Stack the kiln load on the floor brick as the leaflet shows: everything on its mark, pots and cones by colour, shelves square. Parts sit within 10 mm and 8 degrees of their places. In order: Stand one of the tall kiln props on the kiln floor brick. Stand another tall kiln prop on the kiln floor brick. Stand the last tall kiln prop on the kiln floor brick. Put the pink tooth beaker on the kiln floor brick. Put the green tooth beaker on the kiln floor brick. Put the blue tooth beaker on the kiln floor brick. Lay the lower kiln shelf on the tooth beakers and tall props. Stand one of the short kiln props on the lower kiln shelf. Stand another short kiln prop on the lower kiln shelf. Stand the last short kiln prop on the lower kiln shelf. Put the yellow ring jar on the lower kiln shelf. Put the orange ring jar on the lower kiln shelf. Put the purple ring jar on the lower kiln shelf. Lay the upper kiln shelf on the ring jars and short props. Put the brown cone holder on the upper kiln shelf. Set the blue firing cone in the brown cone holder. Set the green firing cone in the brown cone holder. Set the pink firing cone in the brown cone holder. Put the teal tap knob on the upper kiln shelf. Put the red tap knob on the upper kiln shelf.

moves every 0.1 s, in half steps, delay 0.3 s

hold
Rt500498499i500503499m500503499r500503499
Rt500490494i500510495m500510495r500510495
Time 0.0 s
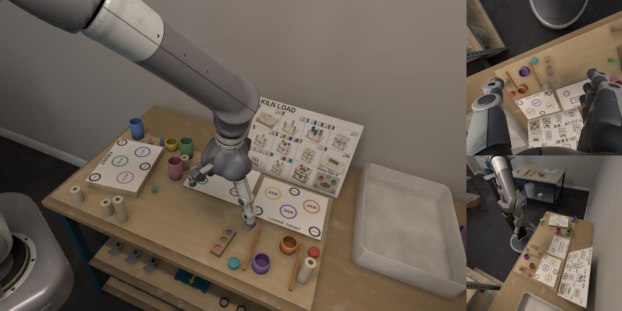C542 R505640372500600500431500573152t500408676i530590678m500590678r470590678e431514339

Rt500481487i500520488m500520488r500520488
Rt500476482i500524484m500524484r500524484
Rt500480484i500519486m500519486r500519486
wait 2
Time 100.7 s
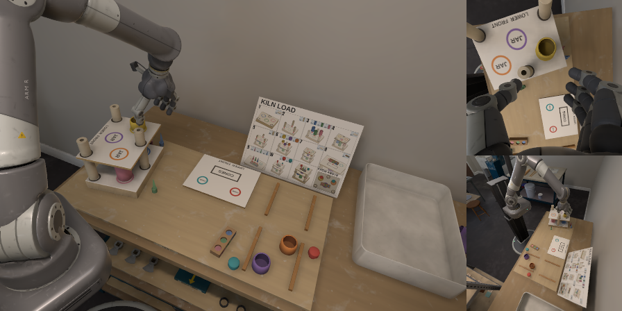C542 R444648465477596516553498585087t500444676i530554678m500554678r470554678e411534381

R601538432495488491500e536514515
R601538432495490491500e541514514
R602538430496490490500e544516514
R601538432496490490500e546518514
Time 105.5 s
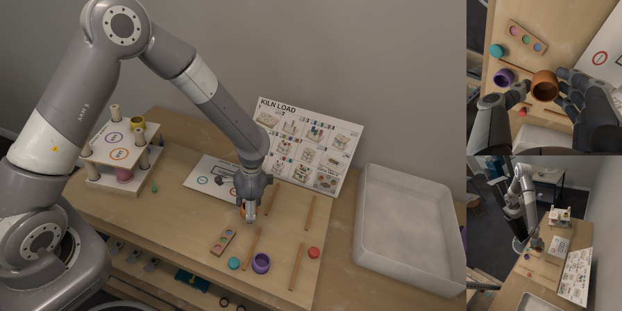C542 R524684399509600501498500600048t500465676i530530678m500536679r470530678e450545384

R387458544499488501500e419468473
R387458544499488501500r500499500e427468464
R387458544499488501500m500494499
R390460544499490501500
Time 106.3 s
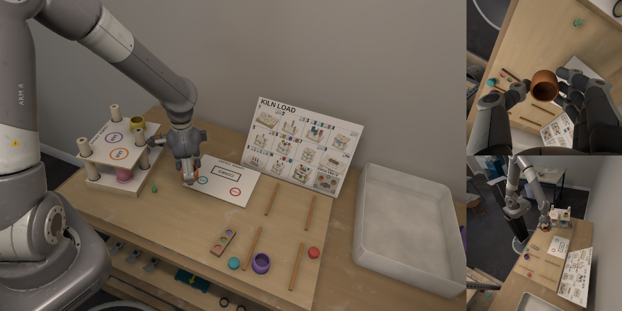C542 R474665419508600502481500598048t500464676i530530678m500535679r470530678e416528370

R390458544500490500500r500501500
R387458544499488501500
R387458544499488501500e475498485
R390462544501488501500t500505499i500499499m500493498r500499500e472502494
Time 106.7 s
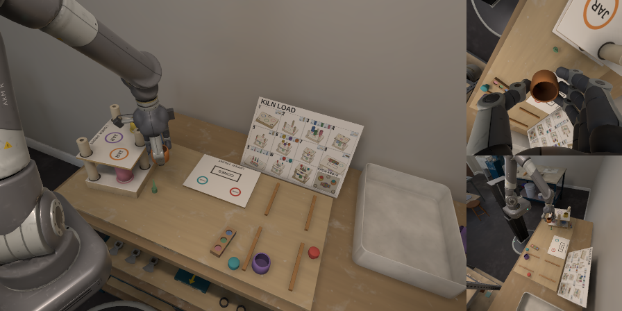C542 R450656429508600503473500596048t500464676i530530678m500535679r470530678e409524360

R394474543501490501500t500507499r500498500
R423524529499492501500
R459574517i500499500m500493498
R486586508t500505499
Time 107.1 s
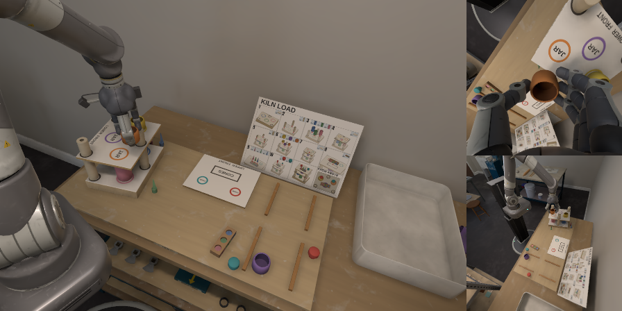C542 R425647439508600503464500593048t500464676i530530678m500535679r470531678e404523356

R499570501t500504500i500500501m500493499
R503546497t500502500i500501501r500501500
R503526497i500502500m500494499r500502500
Rt500502499
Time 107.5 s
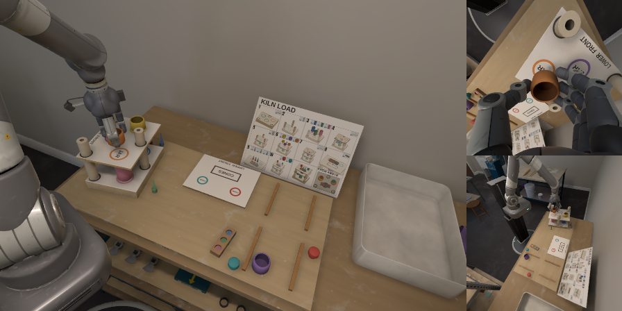C542 R413660444508600502461501592047t500465676i530529677m500536678r470529678e396529368

Rt500502499m500495499
Rt500502499i500501500
R501500499t500504499i500499500m500494499
R501502499m500495499r500499500
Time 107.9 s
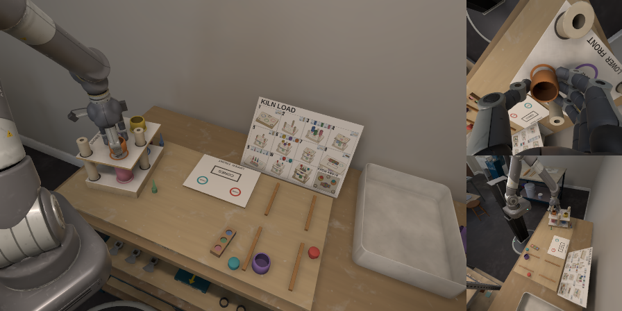C542 R414665444507600502461501592048t500464676i530530678m500536679r470530678e395530370

R500510497t500501500i500499500m500498500
R499520493503498500500t500499500i500501500m500501500r500501500
R500518494t500497500i500503500m500502500r500503500
R500510497500500500500t500496500i500505500m500504500r500505500
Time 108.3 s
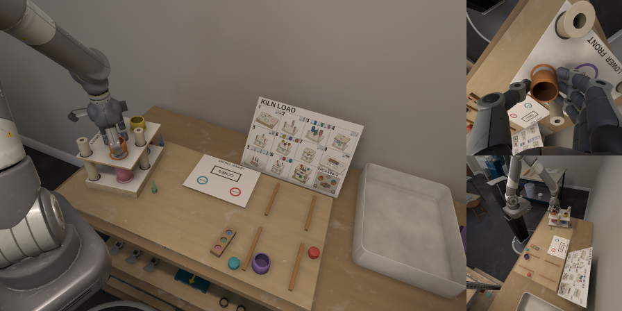C542 R414665444507600503461500592048t500464676i530530678m500535679r470531678e396530370

Rt500495500i500506500m500505500r500505500
Rt500489500i500513500m500511500r500513500
Rt500487499i500515500m500511499r500515500
Rm500508499
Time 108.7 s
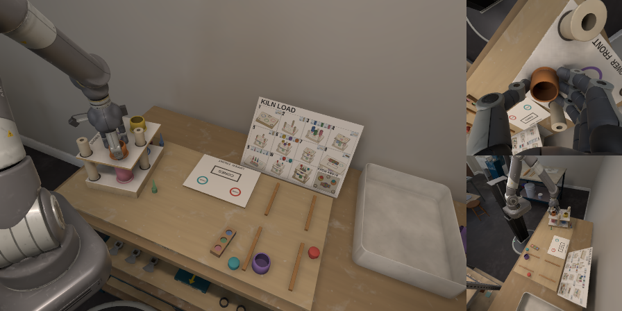C542 R414669443507600504460499592053t500462676i530532678m500538679r470533678e395530371

Rt500494500
Rm500501500
R501496499t500496500i500504500m500503500r500504500
R501478499t500495500i500505500m500504500r500505500
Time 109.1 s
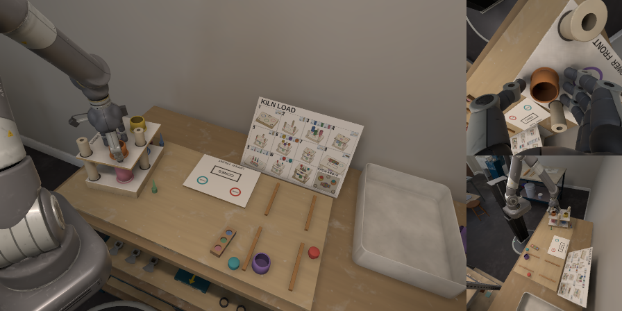C542 R414669443507600504460500592076t500449676i530548678m500549678r470548678e395531371

R500454500t500496500m500504500
R500422500
R509406495500502500500
R544436471499510501500e528478448
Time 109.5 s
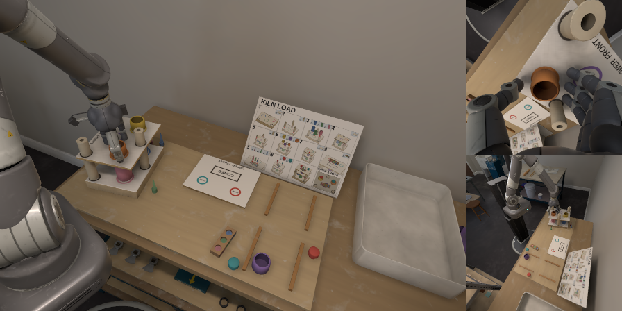C542 R414667443507600504460500592082t500446676i530551678m500552678r470552678e396530370

R580480451499520501500
R599514441499524501500
R605530439499524501500
R603536437499526501500
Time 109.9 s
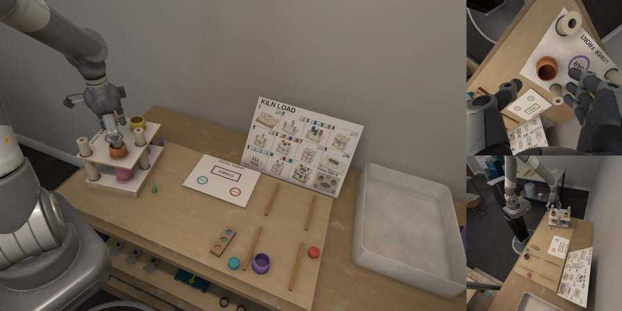C542 R418651440507600504463499593086t500444676i530553678m500554678r470554678e401524358

R602538439499526501500
R603538440499524501500
R603536440499524501500
R603536437499524501500e519512537
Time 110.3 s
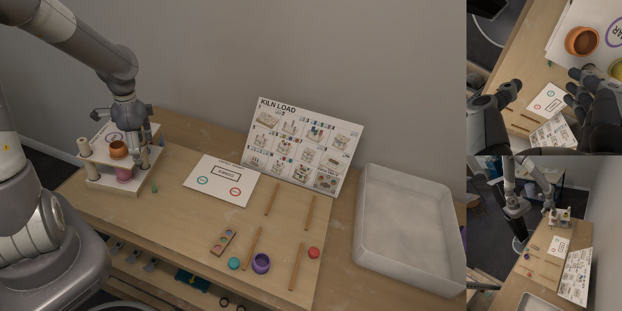C542 R440656427506600502481499598086t500444676i530553678m500554678r470554678e408523355

R602536439500524500500
R602538439500524500500
R602538439500526500500
R602536439500526500500
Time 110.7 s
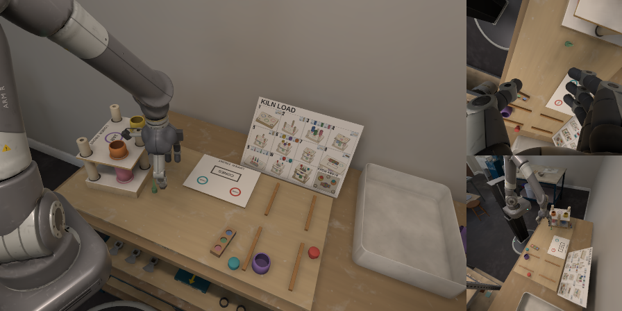C542 R462664413504600500500500600086t500444676i530553678m500554678r470554678e413525361

R602536439500524500500
R602536439500524500500
R602536439500524500500e576538536
R603536437500524500500e580542532
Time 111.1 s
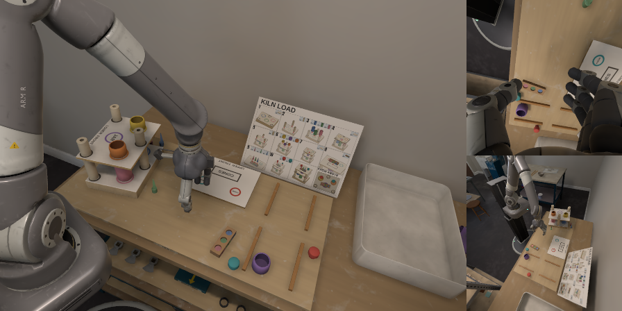C542 R488673397502600500522500598086t500444676i530553678m500554678r470554678e428531373

R602538439500524500500e584544522
R602538439501524501500e589548512
R598540440501524501500e589550506
R590540444501522499500e582550502
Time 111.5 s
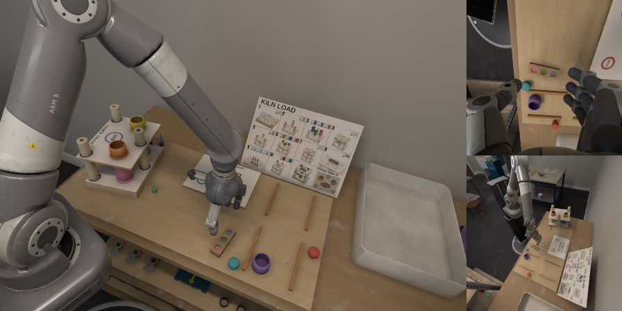C542 R507681385501600499537500593086t500444676i530553678m500554678r470554678e441538379

R579538452501520499500
R557534465501514499500
R537528478501508499500
R519518491
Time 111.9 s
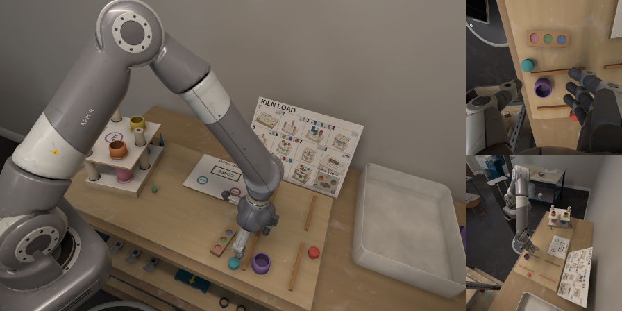C542 R531691371499600499555501584086t500444676i530553678m500554678r470554678e465552380

R504512499499502499500
R500506500
hold
hold
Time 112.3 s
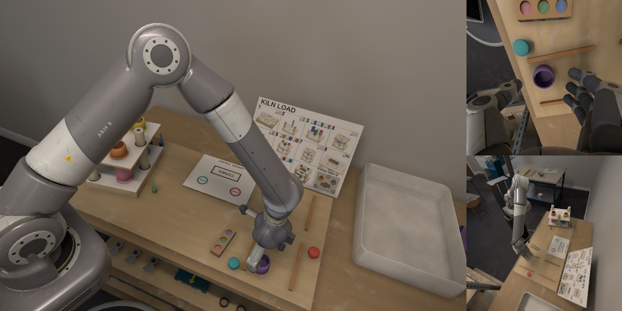C542 R538696366499600500560500580086t500444676i530553678m500554678r470554678e471557380

hold
hold
hold
R500524500t500508500i500491500m500491500r500491500
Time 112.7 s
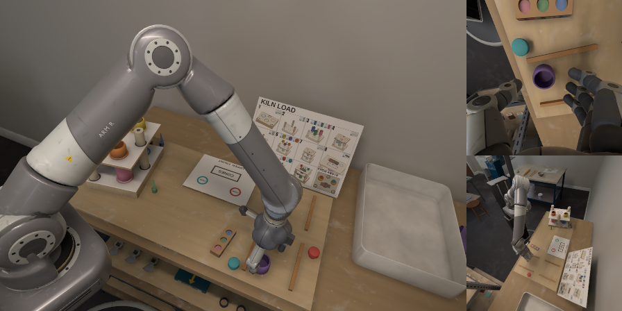C542 R538697366500600500560500580086t500444676i530553678m500554678r470554678e471557380

R500548500t500512500i500487500m500488500r500488500
R503554500t500512500i500488500m500488500r500488500
R501544501501500499500t500512500i500488500m500488500r500488500
R499526499t500512500i500489500m500488500r500488500
Rt500503499i500499500m500498500r500499500
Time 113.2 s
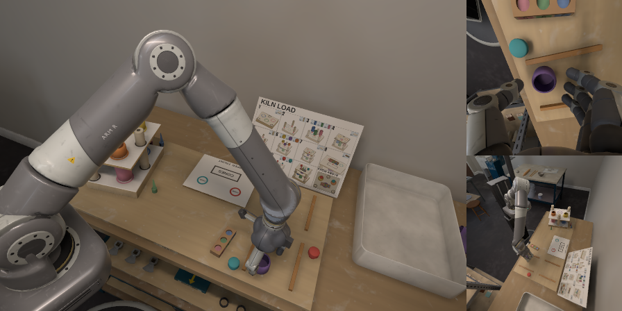C542 R538702366500600499560501580075t500449676i530547678m500547678r470547678e474560380

Rt500512497i500495499m500494499r500495499
Rt500521494i500491498m500490498r500491498
R500496500t500528491i500486497m500485496r500485497
R500482500t500523493m500483496e490492504
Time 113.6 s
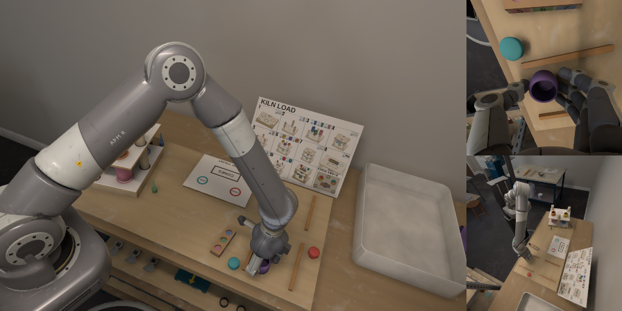C542 R538709366500600500560500580052t500461676i530535678m500536678r470535678e477563380

R499464501i500491498m500475494r500491498e480482502
R490440507500496500500t500514497i500494500m500479497r500497500e465462498
R477420516500490500500t500509498i500497500m500482497r500500501e449446496
R451420536500482500500t500506500i500501501m500485498r500503502e431436497
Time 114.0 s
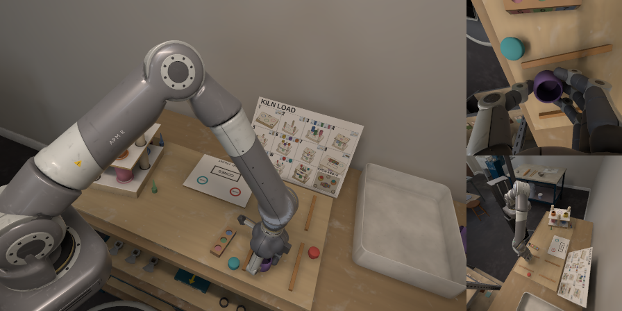C542 R538707366500600500560500580047t500471673i530526676m500541679r470524676e476562381

R425432555499472501500t500503500i500502501m500487498r500505502e418436498
R408446566499466501500t500502500i500504501m500488498r500506501e412442498
R402454569499464501500t500501500i500504501m500490498r500504500e414448494
R402458569499464501500t500501500i500504501r500503500e418452490
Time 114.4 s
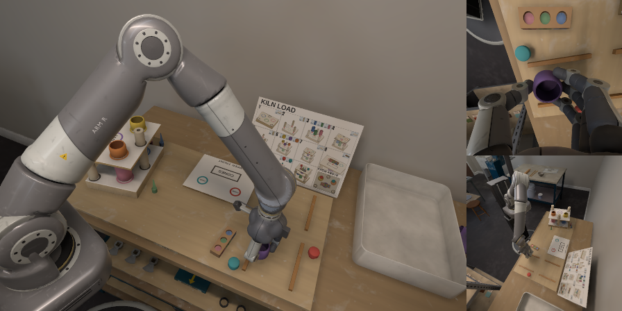C542 R533692370501600501554499584047t500469675i530524676m500540679r470524676e465551380

R404460570500464503500t500501500m500492499e421458484
R404460570500464503500t500501500i500502500r500502500e424462478
R404460570500466500500e427466473
R404460570500466500500t500501499i500501500m500494499e433468470
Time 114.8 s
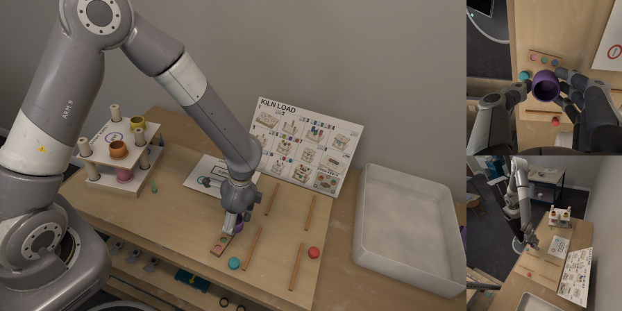C542 R512681385501600500530500595049t500466676i530528678m500538679r470529677e445539378

R401460570500464503500t500502499m500494499e441474468
R404460570500464503500t500505499i500499500m500492498r500499500e450476468
R405460569499464501500t500508498i500498500m500491498r500497500
R402458569499464501500t500511497i500496499m500490498r500496499
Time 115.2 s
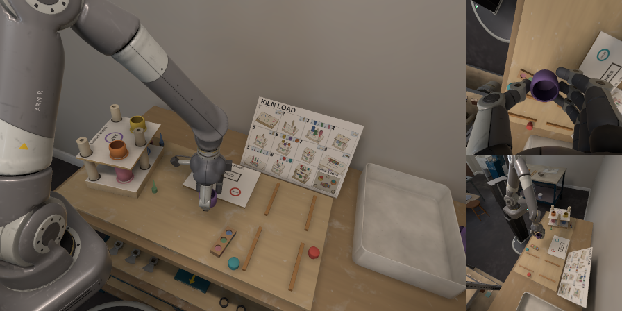C542 R491672401501600500503500600049t500464676i530530678m500536679r470531678e429531372

R402458569501466501500
R405460569501466501500t500508498i500499499m500491498
R405460569500464500500t500506499i500501500m500491498r500500501
R404460570499464501500t500504500r500501501
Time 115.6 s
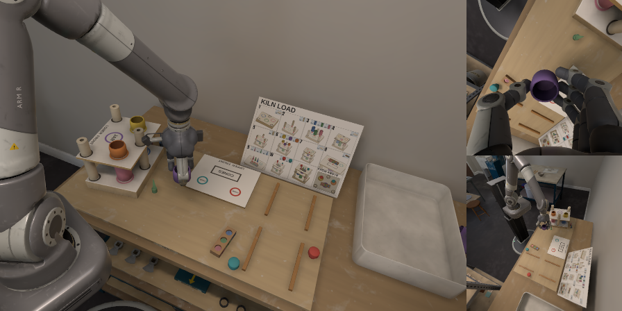C542 R469663416500600500475500597048t500465676i530529678m500536679r470529677e419526365

R404458570500466503500m500492499
R405460569501466501500r500501500e473504506
R405460569501464501500t500504499i500502501
R401464570500464500500t500503499m500493498r500502500
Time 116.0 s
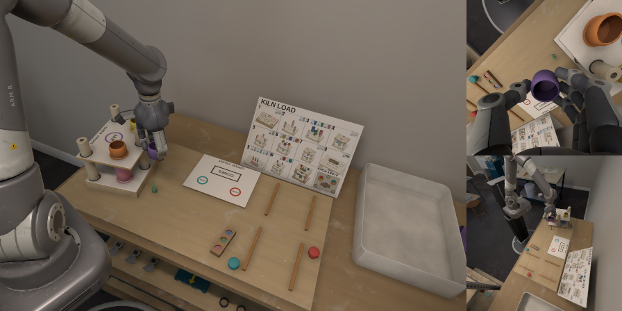C542 R448654432501600500450501587048t500465676i530528677m500537679r470528677e413525361

R402472571500464500500t500502499
R402490571501464501500i500501500m500494498r500502500
R405512569501464501500t500504499m500493499r500501500
R422548555501472501500t500507499i500499500m500492499r500499500e466534560
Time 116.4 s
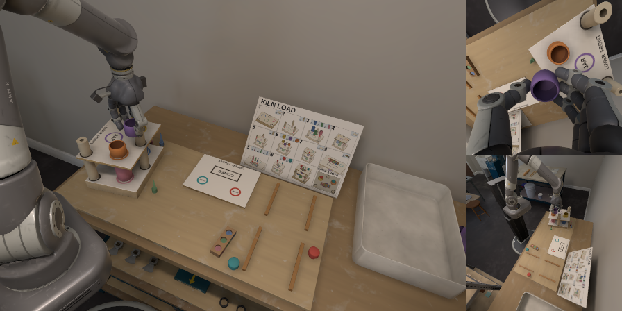C542 R427645447501600500429501570049t500464676i530529678m500536679r470529678e407526364

R444580540501480501500t500510498i500497499m500491498r500497499
R473584521501488501500t500512497i500496499m500490498r500496499
R493570507t500509498m500491498
R503546500t500506498i500500501m500491498r500499500
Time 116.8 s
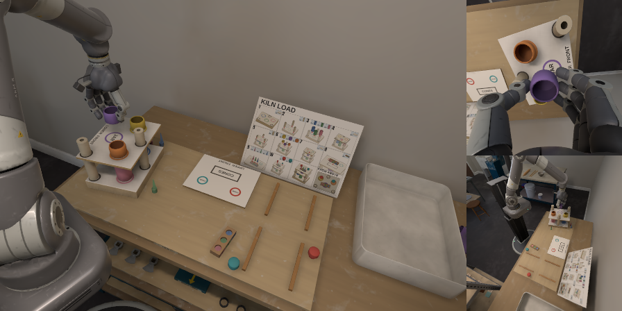C542 R407648462501600500413501550049t500464676i530530678m500536679r470531678e401532375

R503526497t500504500i500502501m500491499r500501501
R501510499t500502500m500492499r500502501
Rt500502500i500502500m500493499r500503501
Rt500502499i500502500
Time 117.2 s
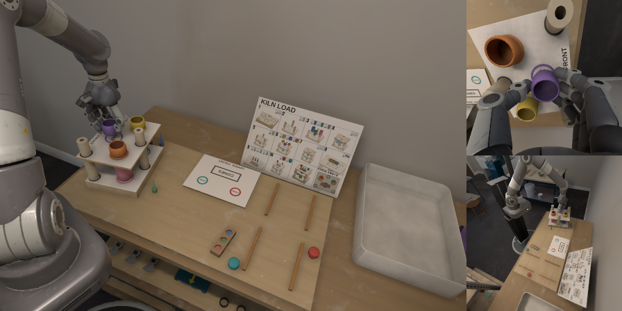C542 R403664465500600500411500545048t500466676i530527677m500537679r470527677e398538385

Ri500502500
R501502499t500502500m500496499
R504512496t500501500i500499500m500499500r500499500
R506520494501500501500t500500501i500499500m500501500r500501500
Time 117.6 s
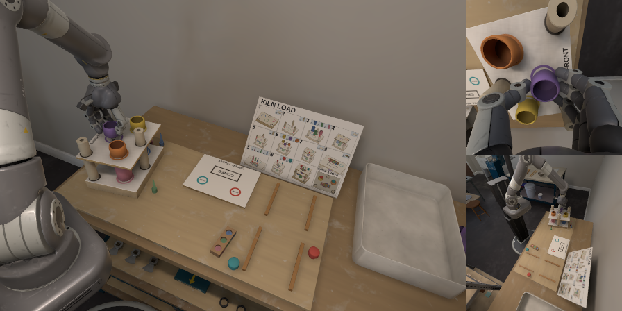C542 R403665465500600500411500545049t500464676i530529678m500536679r470530678e398538385

R504516496t500498500i500501500m500503500r500502500
R503508500t500497500i500504500m500504500r500504500
R500504500t500495500i500505500m500505500r500505500
R500502500t500489499i500515500m500510499r500513500
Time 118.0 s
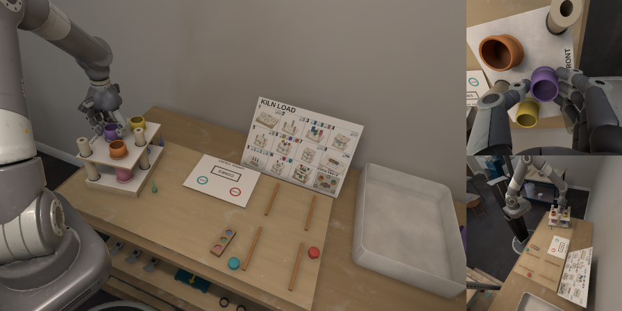C542 R404668464499600501411499545051t500463677i530529678m500537679r470530678e399538385

Rt500487499i500517500m500511499r500516500
Rm500507499
Rt500494500
hold
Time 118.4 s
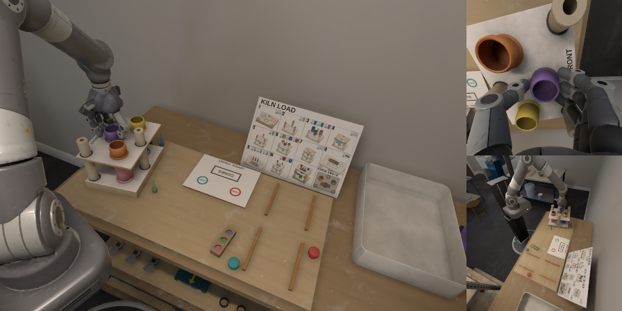C542 R404668464499600501411499545061t500458676i530536678m500543679r470536678e399539386

R500496500t500496500i500504500m500503500r500504500
R500474500t500488500i500512500m500511500r500512500
R501448499t500481500i500520500m500519500r500520500
R504416499501502499500t500476500i500524500m500524500r500524500
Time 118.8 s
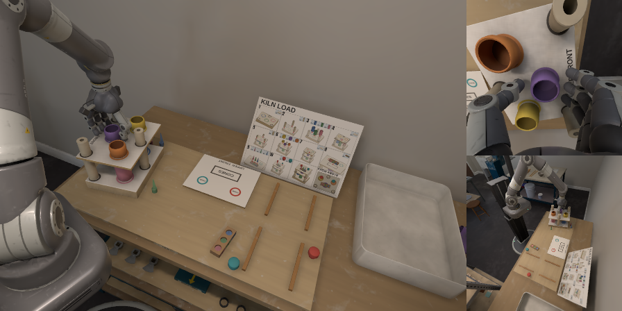C542 R404668464499600501411499545078t500449676i530549678m500550678r470549678e399539386

R516402499500506500500t500472500i500524500m500527500r500526500e505472456
R560434496500524500500t500475499i500522499m500522499r500522499
R603482492497542500500t500474493i500526492m500526492r500527492
R629516493499552501500t500476488i500528486m500526486r500527486
